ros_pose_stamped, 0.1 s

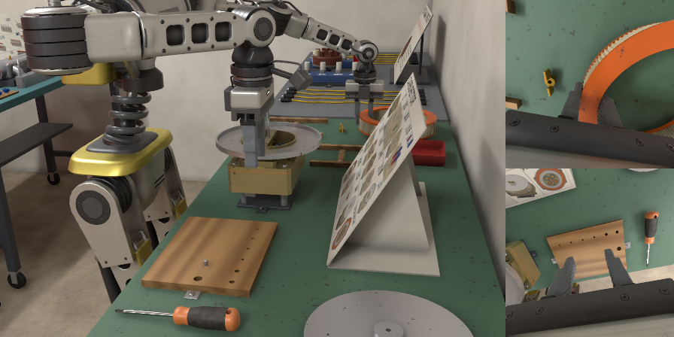R 366 -297 212, -1 0 -100, 1 -100 0, 46. L 499 529 36, 0 0 -100, 100 1 0, 24. Base. Camera 586 -1163 529, -24 90 -36, 97 24 -4
right_pose: {position: {x: 0.3656, y: -0.2967, z: 0.2115}, orientation: {x: 1.000, y: 0.006, z: -0.003, w: 0.001}}
right_gripper: {position: 0.0460}
left_pose: {position: {x: 0.4990, y: 0.5292, z: 0.0363}, orientation: {x: -0.702, y: -0.712, z: 0.000, w: 0.001}}
left_gripper: {position: 0.0244}
base: {forward: 0.0000, left: 0.0000, turn_left: 0.000}

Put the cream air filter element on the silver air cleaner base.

right_pose: {position: {x: 0.3649, y: -0.2969, z: 0.2116}, orientation: {x: 1.000, y: 0.006, z: -0.003, w: 0.000}}
left_pose: {position: {x: 0.4954, y: 0.5238, z: 0.0641}, orientation: {x: -0.702, y: -0.712, z: -0.001, w: 0.000}}
left_gripper: {position: 0.0203}
base: {forward: -0.0001, left: 0.0000, turn_left: 0.000}
